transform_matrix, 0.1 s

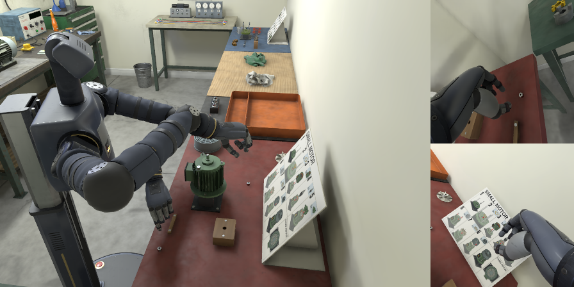R 542 -221 314, 35 0 -94, 92 18 34, 7, tips 15 31 124, 15 63 125, 6 43 74, -10 40 66, -22 39 60. L 268 -245 91, 8 -19 -98, -7 98 -19, 14, tips 15 -27 124, 15 -67 126, 6 -44 74, -10 -40 66, -21 -39 59. Base. Camera 299 -1021 873, 17 83 -54, 98 -21 -1
right matrix: -0.168 0.923 0.347 0.542 0.984 0.179 0.001 -0.221 -0.061 0.342 -0.938 0.314; gripper: 0.007; thumb: 0.015 0.031 0.124; index: 0.015 0.063 0.125; middle: 0.006 0.043 0.074; ring: -0.010 0.040 0.066; little: -0.022 0.039 0.060
left matrix: -0.995 -0.069 0.078 0.268 -0.083 0.979 -0.187 -0.245 -0.063 -0.192 -0.979 0.091; gripper: 0.014; thumb: 0.015 -0.027 0.124; index: 0.015 -0.067 0.126; middle: 0.006 -0.044 0.074; ring: -0.010 -0.040 0.066; little: -0.021 -0.039 0.059
base: 0.000 0.000 0.000

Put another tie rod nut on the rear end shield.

right matrix: -0.168 0.923 0.347 0.542 0.984 0.179 0.001 -0.220 -0.061 0.342 -0.938 0.315; thumb: 0.016 0.031 0.125; little: -0.021 0.039 0.060
left matrix: -0.995 -0.061 0.076 0.259 -0.075 0.978 -0.196 -0.266 -0.062 -0.201 -0.978 0.077; gripper: 0.013; thumb: 0.015 -0.027 0.125; index: 0.015 -0.066 0.126; middle: 0.006 -0.044 0.075
